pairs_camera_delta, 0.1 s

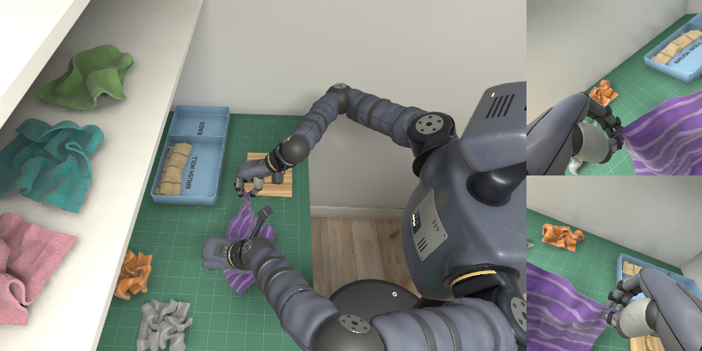R -46 59 1080, -13 75 65, -95 -28 13, 0, tips 16 42 123, 23 55 125, 6 54 125, -10 43 56, -22 42 51. L -103 206 961, 0 44 90, 95 28 -14, 0, tips 15 -41 123, 23 -54 125, 6 -55 124, -10 -43 56, -22 -42 51. Base. Camera 1840, 0 -63 -78

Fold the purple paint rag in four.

R: position x=-14 y=+3 z=+11 rotation rx=-0.2 ry=+0.8 rz=-0.7 thumb thumb_x=+0 thumb_y=+7 thumb_z=-3 index index_x=-1 index_y=-3 index_z=-1 middle middle_x=+0 middle_y=-3 middle_z=-1 ring ring_x=+0 ring_y=+0 ring_z=+0 little little_x=+0 little_y=+0 little_z=+0 | L: position x=-15 y=+4 z=+11 rotation rx=-0.3 ry=+0.4 rz=-0.4 thumb thumb_x=+1 thumb_y=-7 thumb_z=-2 index index_x=-1 index_y=+3 index_z=-2 middle middle_x=+0 middle_y=+2 middle_z=-1 ring ring_x=+0 ring_y=+0 ring_z=+0 little little_x=+0 little_y=+0 little_z=+0 | base forward=+0 left=+0 turn_left=+0.0
